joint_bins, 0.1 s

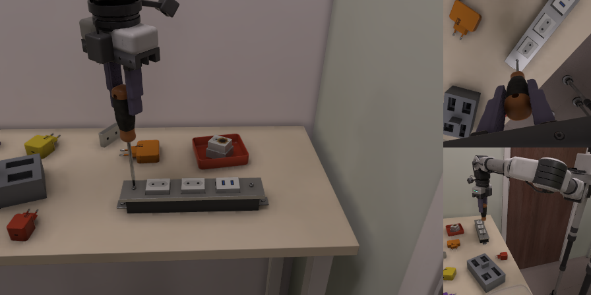R joints -59 107 87 108 73 87 -31, 708 23 200, 1 1 -100, -33 -94 -1, 28. Torso joints 547. Base. Camera 208 -280 474, 81 24 -53, 30 -95 2

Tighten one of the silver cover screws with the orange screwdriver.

127 131 130 129 126 124 85 43 128 128 128 128
